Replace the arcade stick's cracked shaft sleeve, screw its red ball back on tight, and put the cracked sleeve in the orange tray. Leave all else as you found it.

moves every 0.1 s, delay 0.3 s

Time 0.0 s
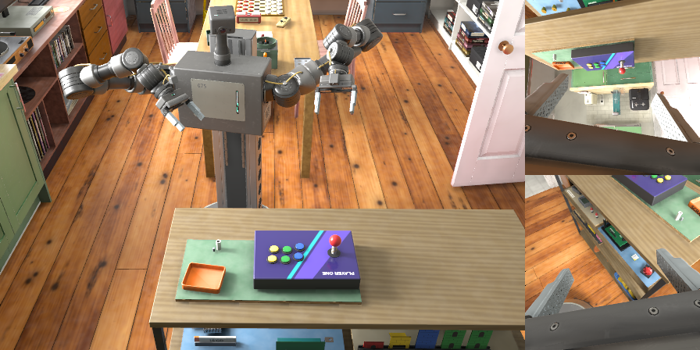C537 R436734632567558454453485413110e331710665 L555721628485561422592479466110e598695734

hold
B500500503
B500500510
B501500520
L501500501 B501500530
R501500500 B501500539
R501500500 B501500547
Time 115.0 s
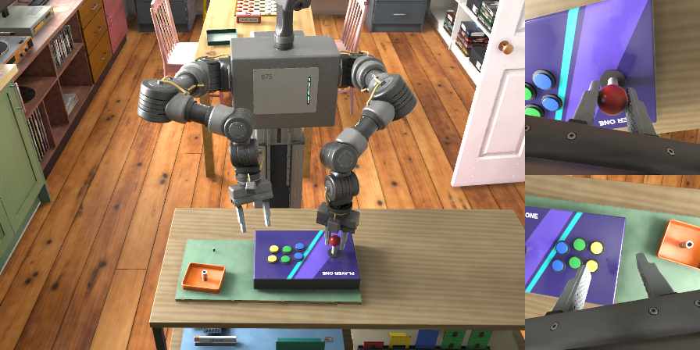C537 R489750516513592464406500467061e424671557 L546768518500600500586500448033e583672561

L499500500499559500500e500501499
L499500500499557500500e501500500
L499500500499549500500e501501500
L499500500500538500500
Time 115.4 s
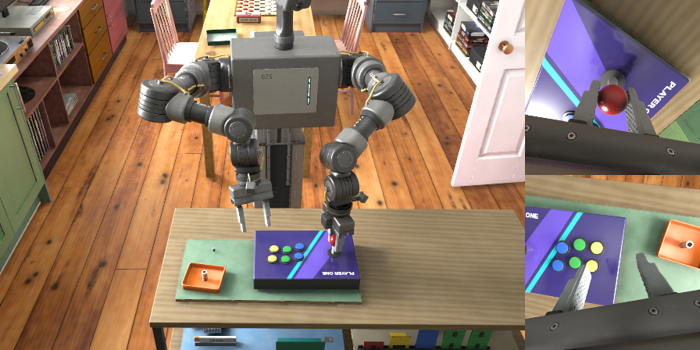C537 R490750516513592464406500467061e424671557 L546768518500600500513500401033e583671561

L500500500500522500500
L501500500500511500500
hold
hold
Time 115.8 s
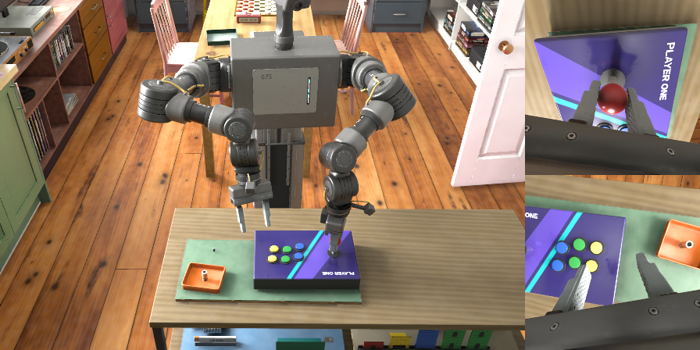C537 R489750517513592464405500467061e424671557 L546769518500600500464500407033e583671561

L500500500500516500500
L500500500500527500500
L500500500500524500500
hold
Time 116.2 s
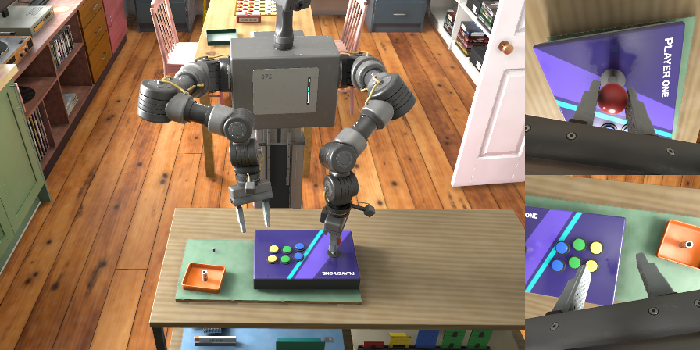C537 R489750517513592464405500467061e424671557 L546769518500600500457500410032e583671561

hold
hold
L500500500500504500527
hold
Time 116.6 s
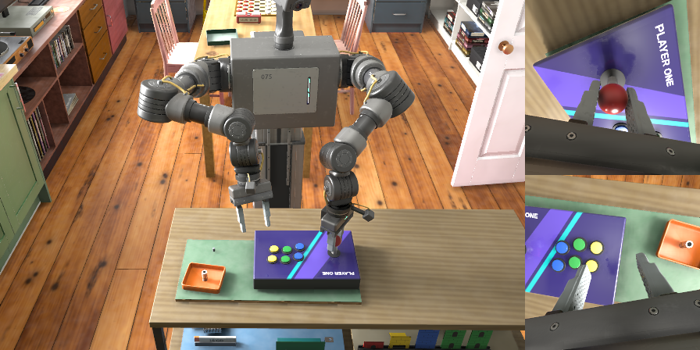C537 R489750517513592464406500467061e424671557 L546769518500600500442500419033e582670561

hold
hold
hold
hold
L500494500
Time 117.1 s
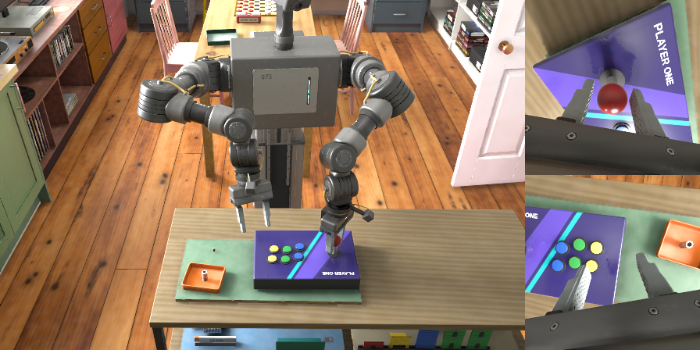C537 R489750516513592464405500467061e424671557 L546769518500600500440500420060e582669561

L500484500
L502472502
L504462505499499500500
L509461510495497501500
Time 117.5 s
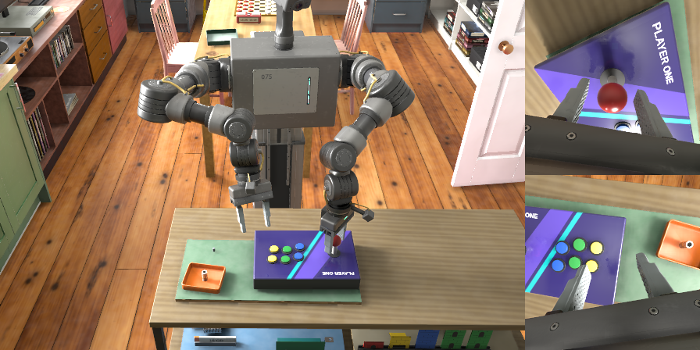C537 R489750516513592464405500467061e424671557 L546766518500600500439500421060e582668562

L514467516489495503500e542474516
L518474520486493504500e552479518
L520479522485492504500e548482520
L517483519488493503500
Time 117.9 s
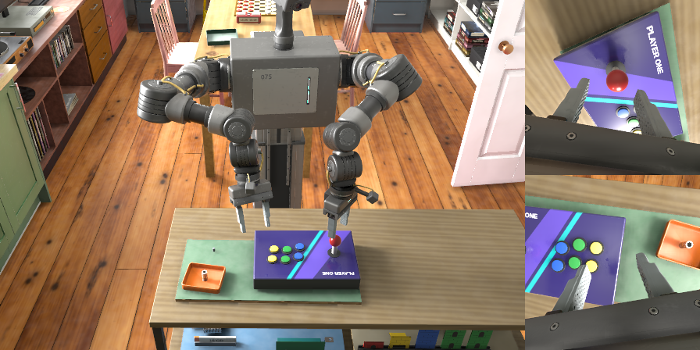C537 R489750516513592464406500467061e424671557 L549752521499600493442493419060e591657567

L512488515491495502500
L506492509495497501500
L503497504
hold
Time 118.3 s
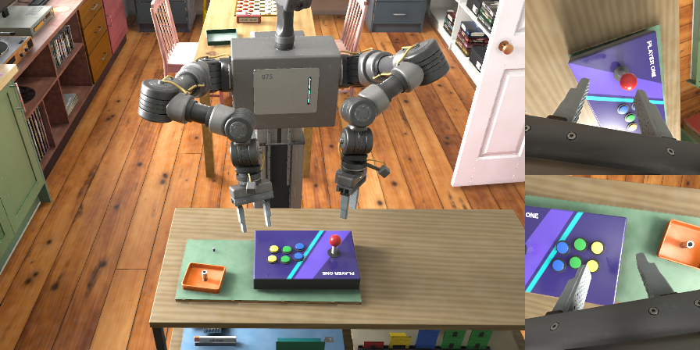C537 R490750517513592464406500467061e424671557 L556745528495597476450477417060e605651573

L501501500500500500500
hold
hold
hold
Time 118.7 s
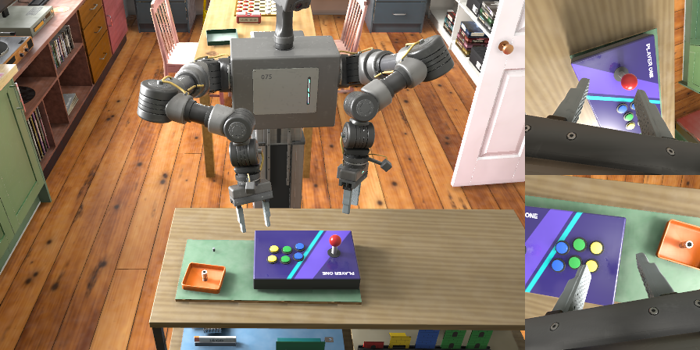C537 R489750516513592464405500467061e424671557 L557744530495596473451474416060e609650575

hold
hold
hold
hold
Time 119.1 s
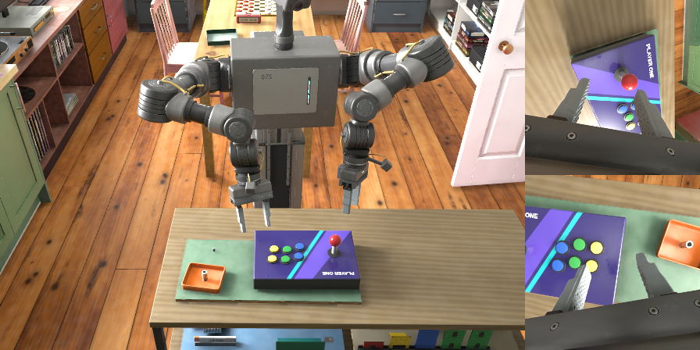C537 R489750516513592464405500467061e424671557 L557744530495596473451474417060e609650575

hold
hold
hold
hold
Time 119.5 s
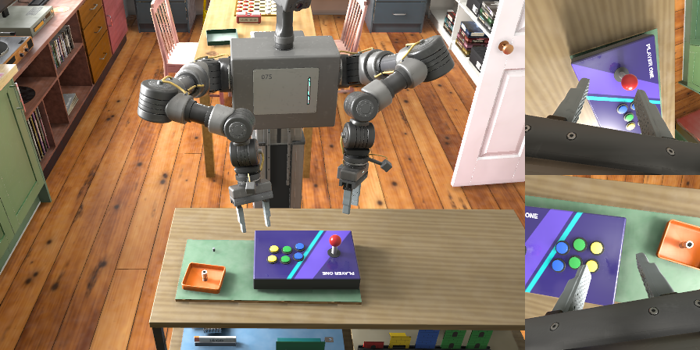C537 R489750516513592464406500467061e424671557 L557744530495596473451474416060e609650575

done
